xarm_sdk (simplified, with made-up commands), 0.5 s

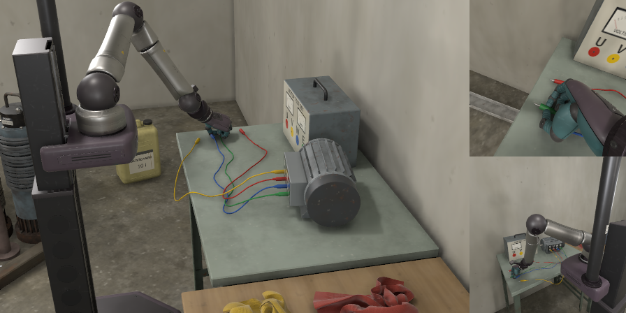R 461 382 -4, 0 39 -92, 100 0 0, 0, tips 19 35 106, 19 55 108, 7 44 67, -10 40 60, -21 41 54. Base. Camera 140 -1697 1010, 16 87 -46, 98 -19 -2
arm.set_servo_cartesian([461.5, 381.8, -3.6, -180.0, -23.0, 90.0])
arm.set_gripper_position(0)
arm.move_thumb(19.0, 34.9, 106.2)
arm.move_index(18.7, 54.6, 108.2)
arm.move_middle(6.6, 44.0, 67.2)
arm.move_ring(-9.7, 40.2, 59.7)
arm.move_little(-21.3, 40.8, 54.2)
base.move(0.0, 0.0, 0.0)

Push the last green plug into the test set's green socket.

arm.set_servo_cartesian([463.5, 378.9, 13.9, -179.8, -23.4, 88.9])
arm.move_thumb(21.1, 60.0, 87.8)
arm.move_index(24.8, 30.1, 87.6)
arm.move_middle(6.6, 44.0, 63.5)
arm.move_ring(-9.8, 41.3, 57.5)
arm.move_little(-21.4, 41.8, 51.8)
base.move(0.0, 0.1, 0.0)
